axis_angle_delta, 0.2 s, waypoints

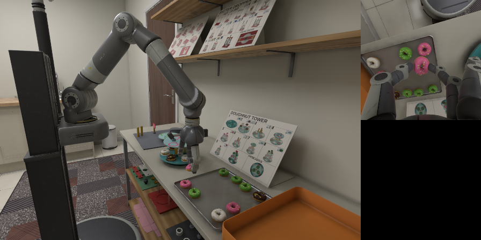R 443 -375 872, 1 -1 -100, 29 96 -1, 34, tips 0 -31 175, 30 116 164, 0 26 179, -30 120 161. Base. Camera 52 -991 1246, 46 85 -24, 88 -48 0

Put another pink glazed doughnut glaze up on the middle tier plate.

position: 0.7 5.0 1.6; rotation: 0.11 0.05 0.99 5.0; gripper: 3.2; thumb: 0.0 0.1 0.0; index: 0.0 0.6 -0.5; middle: 0.0 -0.1 -0.1; ring: 0.0 0.1 -0.1
base: 0.0 0.0 0.0
